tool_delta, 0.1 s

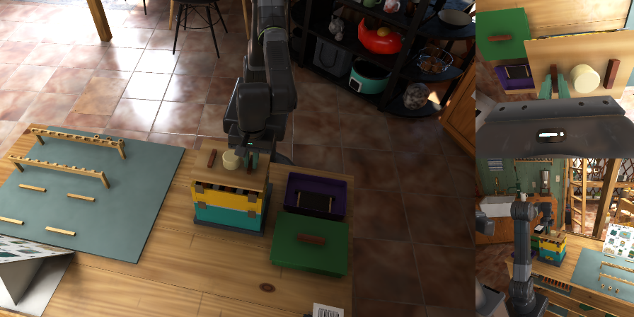R 25 748 600, 0 100 0, -98 0 22, 11. Base. Camera 1893, -1 77 64, 100 1 0

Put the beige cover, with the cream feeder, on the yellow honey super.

R501500505500500500489 B500500500
